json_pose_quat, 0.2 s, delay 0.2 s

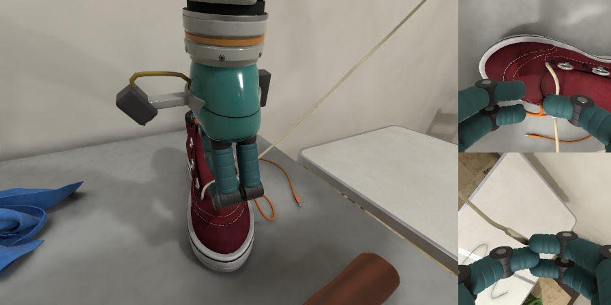R 475 -462 1219, 45 -23 -87, 73 -47 50, 0, tips 0 -5 129, 12 3 130, -12 3 130. L 393 -49 902, 17 2 -99, 97 15 17, 14, tips 0 16 129, 12 -15 130, -12 -15 131. Base. Head -12 30. Camera 196 -19 1061, 85 -18 -50, -21 -98 0
{"right": {"position": [0.475, -0.462, 1.219], "rotation": [0.215, 0.844, 0.470, 0.144], "gripper": 0.000, "thumb": [0.000, -0.005, 0.129], "index": [0.012, 0.003, 0.130], "middle": [-0.012, 0.003, 0.130]}, "left": {"position": [0.393, -0.049, 0.902], "rotation": [0.060, 0.648, 0.757, 0.062], "gripper": 0.014, "thumb": [0.000, 0.016, 0.129], "index": [0.012, -0.015, 0.130], "middle": [-0.012, -0.015, 0.131]}, "base": [0.000, 0.000, 0.000], "head": [-0.209, 0.526]}

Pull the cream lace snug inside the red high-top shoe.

{"right": {"position": [0.475, -0.469, 1.225], "thumb": [0.000, -0.001, 0.127], "index": [0.012, 0.001, 0.129], "middle": [-0.012, 0.000, 0.128]}, "left": {"position": [0.388, -0.010, 0.917], "rotation": [0.074, 0.334, 0.939, 0.039]}}
